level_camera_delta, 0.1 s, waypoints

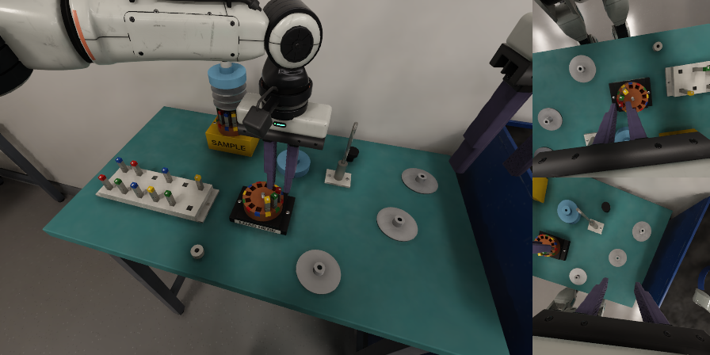R 295 234 232, 0 100 0, 100 0 -8, 60. L 25 360 304, 0 100 0, -96 0 28, 21. Base. Head 5 49. Camera 462, 0 75 66, 100 0 0

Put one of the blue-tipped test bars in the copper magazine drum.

R499499500500500500500 L449476515500537500500 B500500500 E502500
